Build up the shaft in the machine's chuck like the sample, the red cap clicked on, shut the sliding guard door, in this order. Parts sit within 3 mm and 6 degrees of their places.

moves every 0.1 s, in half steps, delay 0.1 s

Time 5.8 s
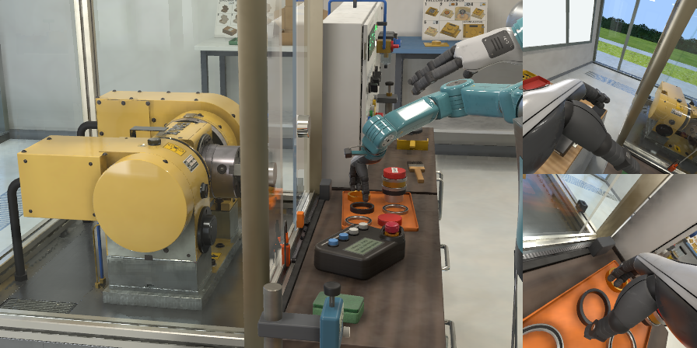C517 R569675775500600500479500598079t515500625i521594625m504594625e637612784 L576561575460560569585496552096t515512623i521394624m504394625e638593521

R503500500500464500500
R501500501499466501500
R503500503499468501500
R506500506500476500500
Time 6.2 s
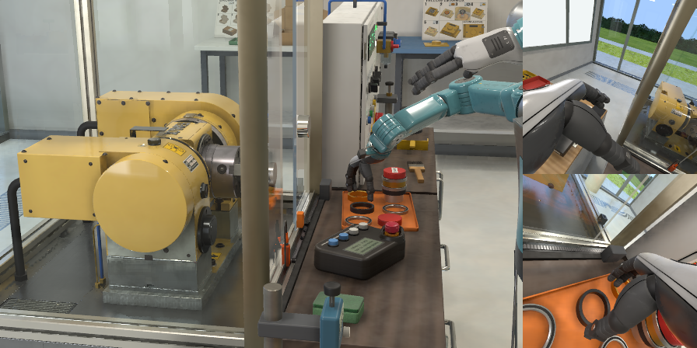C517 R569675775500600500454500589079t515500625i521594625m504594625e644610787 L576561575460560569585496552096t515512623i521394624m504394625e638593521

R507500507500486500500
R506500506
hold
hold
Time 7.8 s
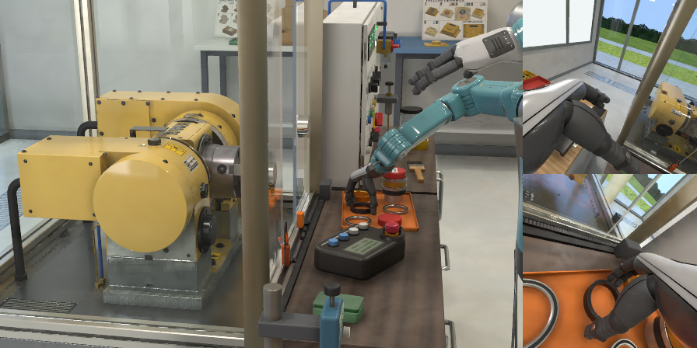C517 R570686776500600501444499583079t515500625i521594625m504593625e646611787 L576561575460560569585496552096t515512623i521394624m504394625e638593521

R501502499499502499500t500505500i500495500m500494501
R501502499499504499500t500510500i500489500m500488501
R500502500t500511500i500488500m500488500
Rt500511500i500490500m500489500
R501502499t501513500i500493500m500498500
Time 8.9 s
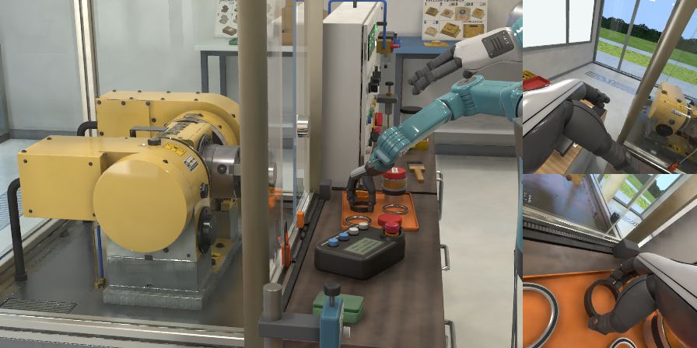C517 R570683775499600499446500584059t515510625i521584625m504585625e646611787 L575561576460560569585496552096t515512623i521394624m504394625e638593521

R489450480480520503500t502532494i499478497m500488498
R489456480476524504500t502528495i499481497m500490498
R489466480477524506500t502524497i499483498m500491499
R490478485482520504500t501521498i499485499m501492499
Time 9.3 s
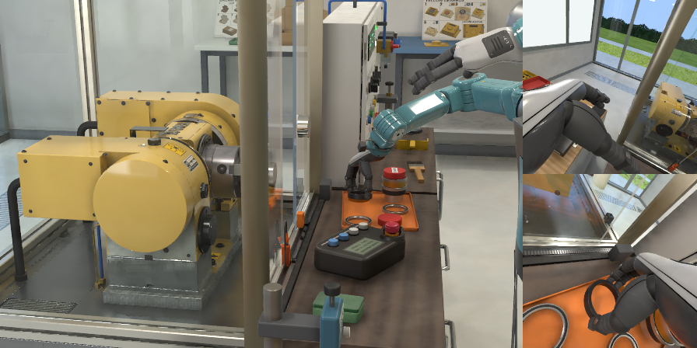C517 R568674771495599486458511590060t515509624i521584625m504584625e645609787 L576561576460560569585496552096t515512623i521394624m504394625e638593521

R494486489486514503500t501520498
R497492494t501523497
Rt502531495i499480497m500490498
R500500500500500500500t503537492i499476496m500488498
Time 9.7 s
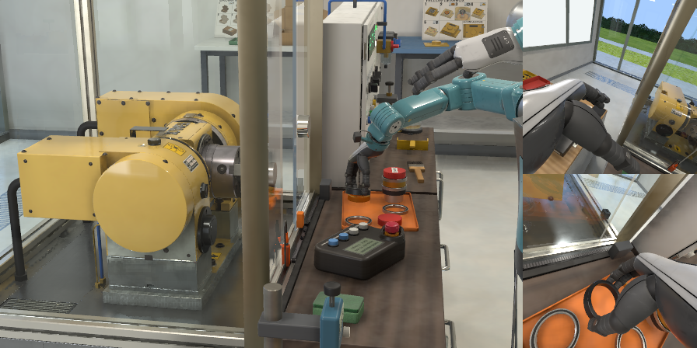C517 R566671769492597478465518592060t515509624i521584626m504584625e645608787 L576561576460560569585496552096t515512623i521394624m504394625e638593521

Rt503539491i499474495m500487497
hold
Rt503538492m501487498
R500496497t502535493i500477496m501488498
R493486485t502532494i500479497m501489498
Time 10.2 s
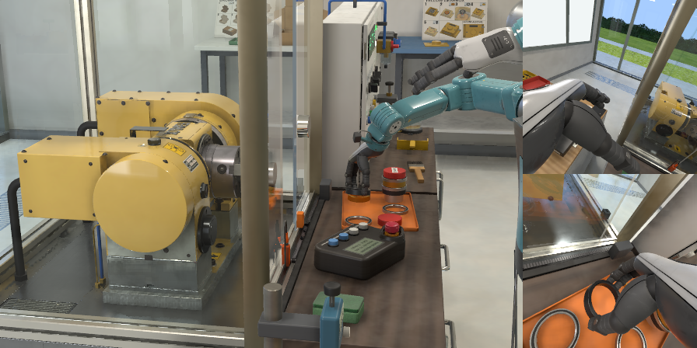C517 R566671769492597478466518592060t515509625i521583625m503584625e645608787 L576561576460560569585496552096t515512623i521394624m504394625e638593521

R483474469499502501500t502529495i499481497m501490498
R476468456492508503500t502527496i499483498m501491499
R473470451483516503500t501526496
R476476456479524504500t501525497i499484498m500492499
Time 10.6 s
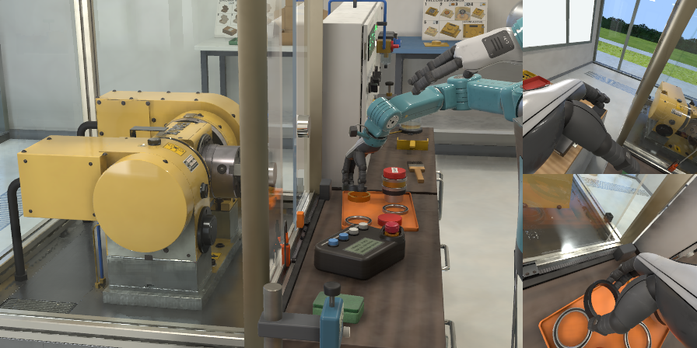C517 R562666762490596475469521593060t515509625i521584625m504584625e641608786 L576561575460560569585496552096t515512623i521394624m504394625e638593521

R480482466475526506500
R484486473473526507500t502527496i499482498m500491498
R487488473472528506500t502530495i499481497m501490498
R486488472472528506500t503532494i499479497m501489498
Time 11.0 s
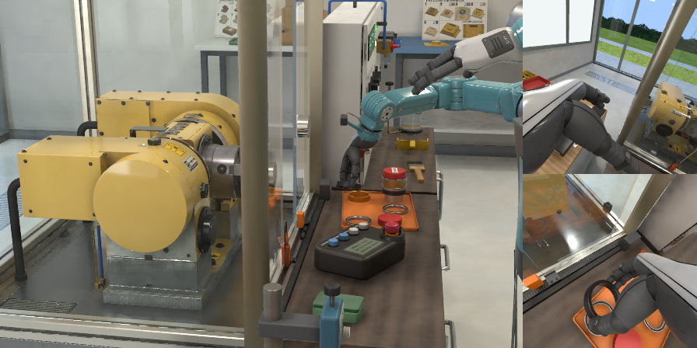C517 R558662754479589460485537592060t515509624i521584625m504584625e636608784 L576561576460560569585496552096t515512623i521394624m504394625e638593521

R484488473473528507500t503535493i499477496m501488498
R484488473473528507500
R486488472473528507500
R486490472473526507500t503533494i499478497
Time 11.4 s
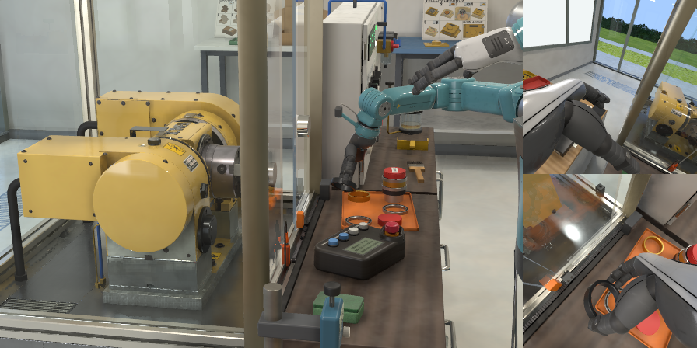C517 R554659747465579449502555584060t515509624i521584625m504584625e635609784 L576561576460560569585496552096t515512623i521394624m504394625e638593521

R487490470472526506500e496494499
R486488472472528506500t502531494i499480497m500489498e496494499
R486488472473528507500t502530495m500490498
R486490472475526506500t502529495
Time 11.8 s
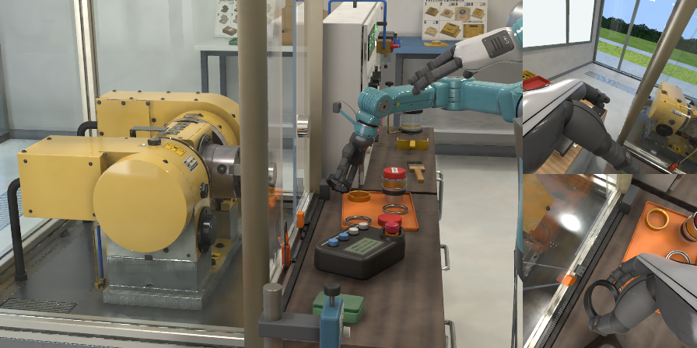C517 R550656741451566443514571569060t515509624i521584625m504584625e635609784 L576561575460560569585496552096t515512623i521394624m504394625e638593521

R486490472475526506500i499481498
R484490470472528506500m501490499
R484490468472528506500
R483490469473528507500
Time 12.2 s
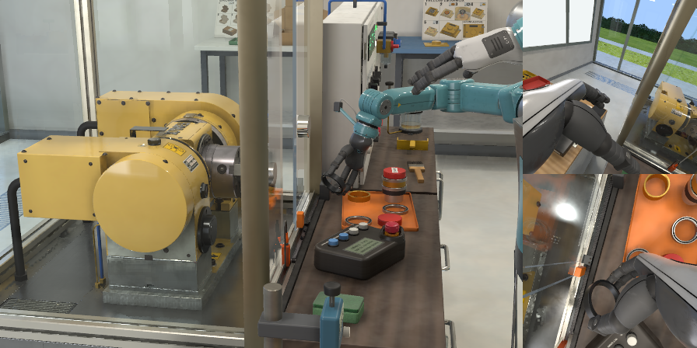C517 R546654735437552443523584550060t515509624i521584625m504584625e634610783 L576561576460560569585496552096t515512623i521394624m504394625e638593521

R484492470473528507500
R484490470473526507500
R483490469473526507500
R483490469473528507500
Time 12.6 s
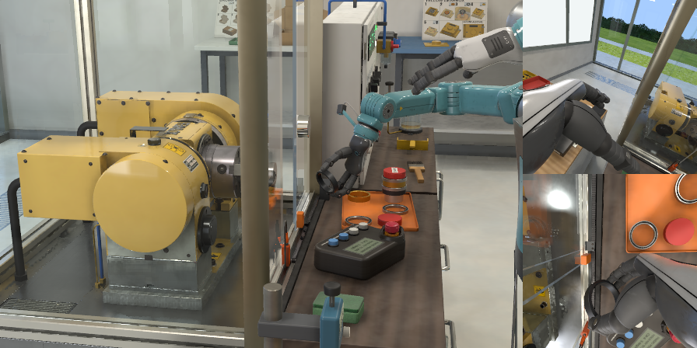C517 R542651728423537448526592527060t515509624i521584625m504585626e633612783 L576561576460560569585496552096t515512623i521394624m504394625e638593521

R484490468473528507500
R483490469472528506500
R481490468472528506500
R481490468473526507500
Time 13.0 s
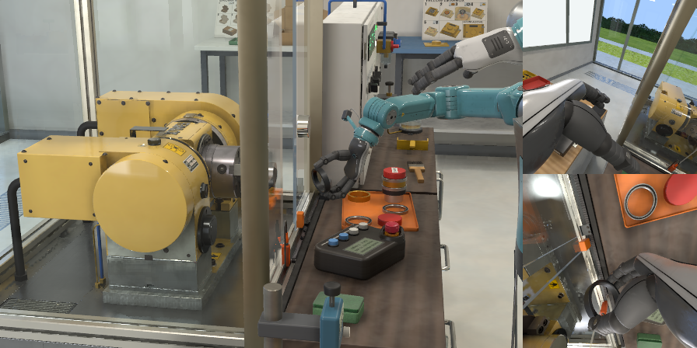C517 R538649722412524459525597503060t515509624i521584625m504585626e631614781 L576561575460560569585496552096t515512623i521394624m504394625e638593521

R481492468473526507500
R480490469473528507500
R480490469472528506500
R478490468472528506500
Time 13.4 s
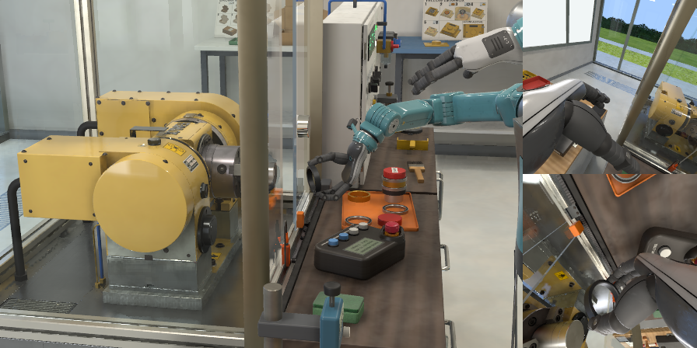C517 R533647716404513474518596479060t515509624i521584625m504585626e628618779 L576561576460560569585496552096t515512623i521394624m504394625e638593521

R477490469473528507500
R477490469473528507500
R476490471473528507500
R476492471473528504500e471528466
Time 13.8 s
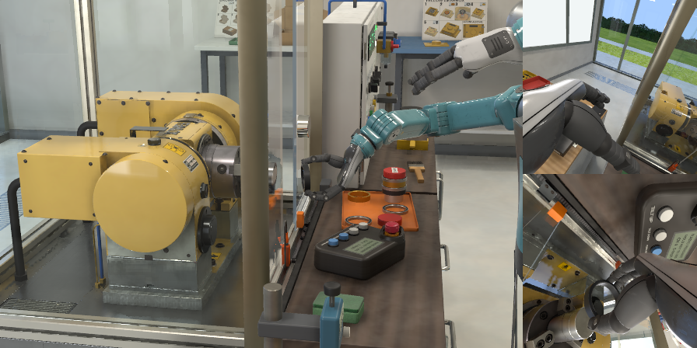C517 R528644710400504493507590458060t515509624i521584625m504585626e622624774 L576561576460560569585496552096t515512623i521394624m504394625e638593521

R474490472473528504500e471528463
R470490473473526507500e470530459
R466490472476524507500
R463492481484518504500
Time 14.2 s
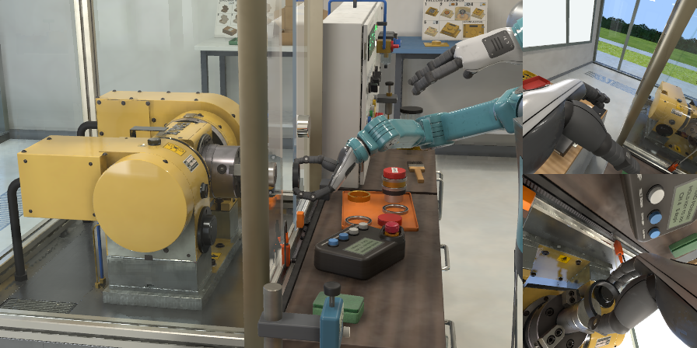C517 R522642705401500512493580441060t515509624i521584625m504585626e616631766 L576561575460560569585496552096t515512623i521394624m504394625e638593521

R465492488492508503500
R477496495
R491500497500500500500
hold
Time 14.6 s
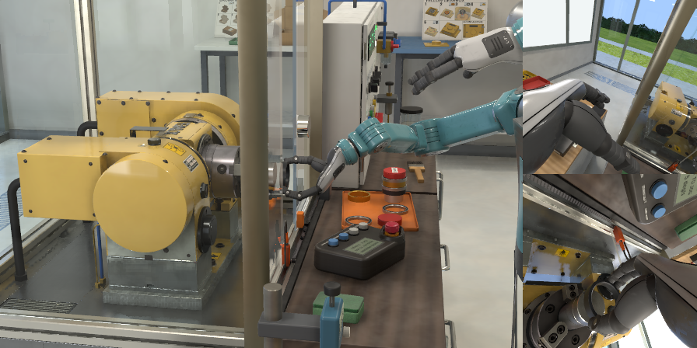C517 R516641703402500518488577437060t515509624i521584625m504585626e612633760 L576561576460560569585496552096t515512623i521394624m504394625e637593521

hold
hold
R494498511
R487496519
R483496517
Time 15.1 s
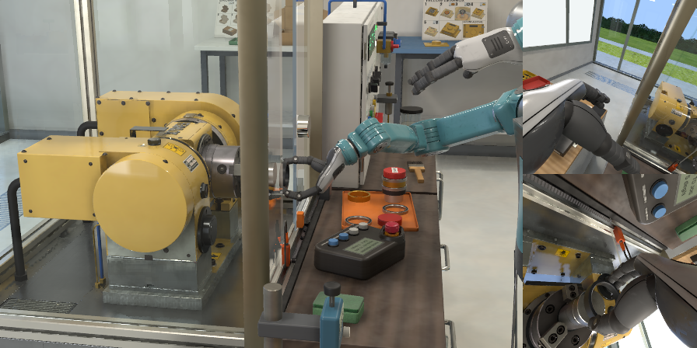C517 R516641704402500518488577437060t515509624i521584625m504585626e611633760 L576561575460560569585496552096t515512623i521394624m504394625e638593521

R482498507
R482498502
R480498503t500528495i500480497
R476498507
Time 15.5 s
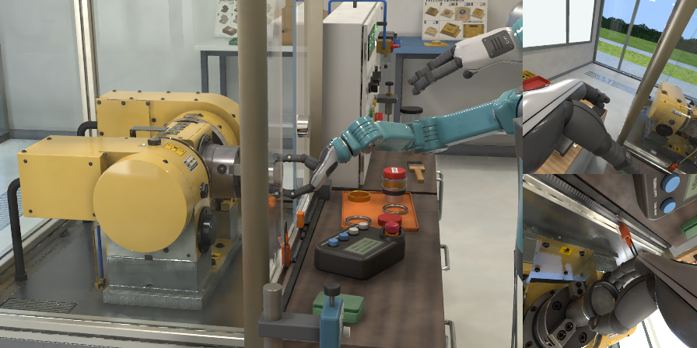C517 R512641706402500518488577437060t515509624i521584625m504585626e611632759 L576561575460560569585496552096t515512623i521394624m504394625e638593521

R469500506
R459500507e483486486
R455498509
R458498509t502528496i498481498m500490498
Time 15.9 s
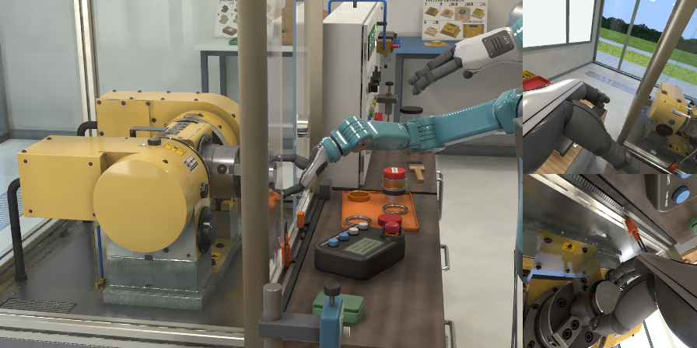C517 R505641707402500518488577437060t514509624i522584625m504585626e608631757 L576561576460560569585496552096t515512623i521394624m504394625e638593521

R465498507
R473498504t503527496i499482498
R483498503i499481498
Rt502528496
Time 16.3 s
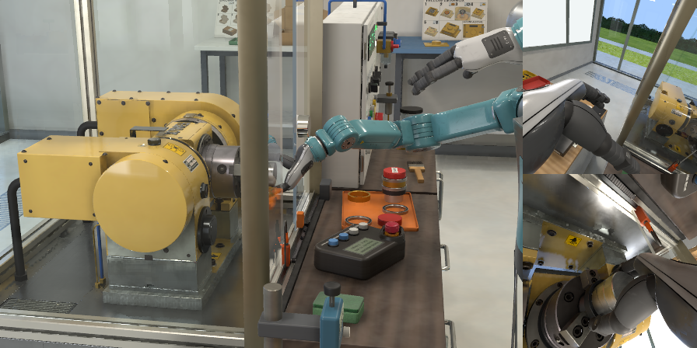C517 R497641709402500518488577437060t515509624i521584625m504585625e604629753 L575561576460560569585496552096t515512623i521394624m504394625e638593521

R497500500i499480497
Rt501529495i499479497m501489498
Rt501530495
hold
R499500501t500515499i499490499m500495499
Rt500499500i499500500m499500500
R500500500i500501500m500501500
Rt500498500i500501500m500501500
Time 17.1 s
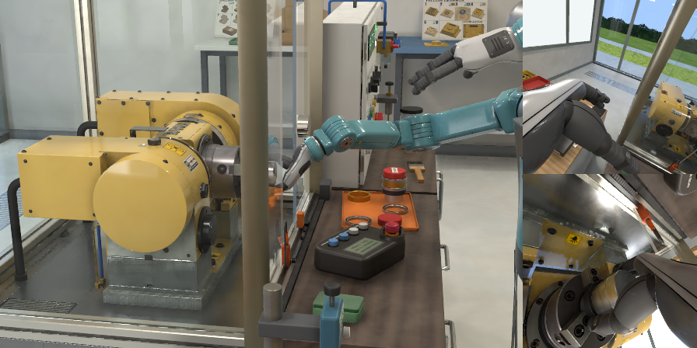C517 R497641709402499518488577437063t516508624i521585625m504585625e604629753 L576561575460560569585496552096t515512623i521394624m504394625e638593521

Rt500498500i500501500m500502500
Rt500497500i500502500m500503500
R511500500t500491500i500508500m500508500
R531500494t499489500i500511500m500508500
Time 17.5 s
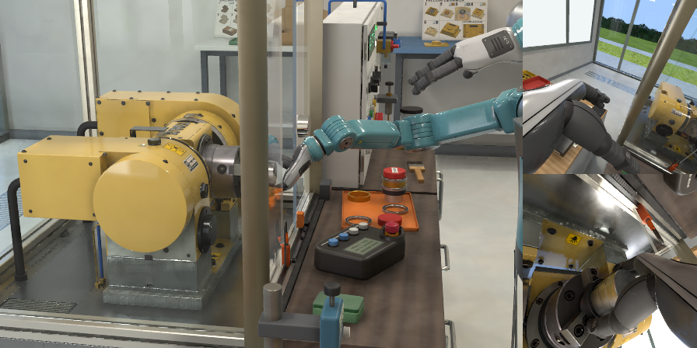C517 R497640709402500518488577437068t516505624i521588625m504588625e604628753 L576561575460560569585496552096t515512623i521394624m504394625e638593521

R559502488t499493500i500508500
R585500485t500499500i500501500m500502500e534516536
R598502492497502494500t500502500e539508543
R600506506494502483500e541496546
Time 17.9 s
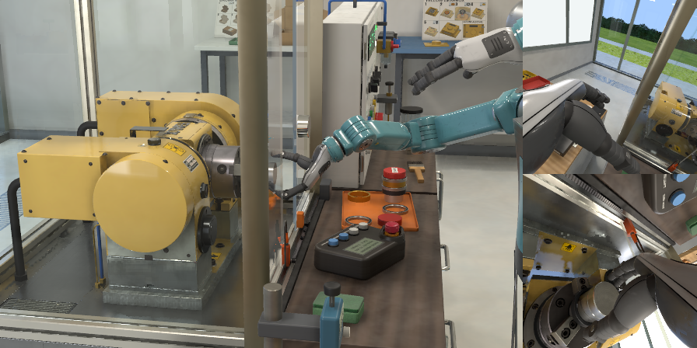C517 R511640706402500518489577437083t515497624i521596625m504595625e609631758 L576561575460560569585496552096t515512623i521394624m504394625e638593521

R592508523493504473500e539486546
R580510536490504468500e534476545
R568512542488504463500
R564512546488504461500
